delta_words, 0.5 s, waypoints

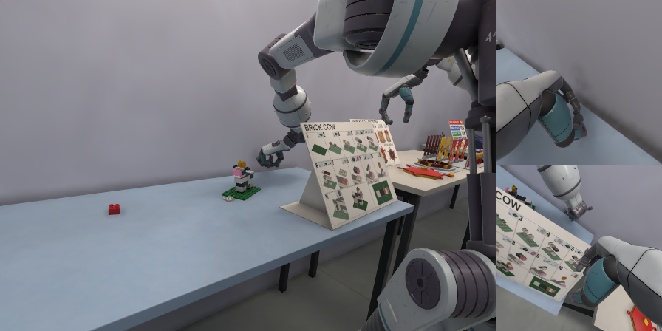R 583 57 1187, 15 98 -16, -64 22 74, 45, tips 21 26 153, 30 90 155, 5 91 154. L 130 361 1464, -4 93 35, 99 -1 15, 2, tips 24 -41 133, 27 -71 136, 9 -55 78. Base. Camera 394, 2 24 97, 100 -9 0

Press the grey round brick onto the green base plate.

R left 1 up 1 near 1 tipaway 0 close 1t500500500i500500500m500500500 L left 22 up 44 near 66 tipaway 1 cw 33 tipright 1 close 2t502488495i503513493m500500500
